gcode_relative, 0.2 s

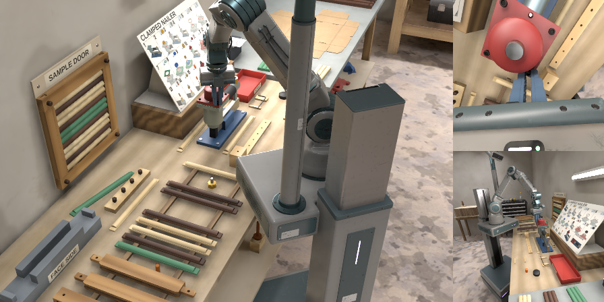R 441 191 192, 0 0 -100, -17 -99 0, 7. Base. Camera -1114 654 1179, 77 -24 -59, -31 -95 -1

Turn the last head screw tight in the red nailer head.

G91 G1 X0.8 Y1.2 Z-0.1 A0.0 B0.0 C-21.6 S0.0
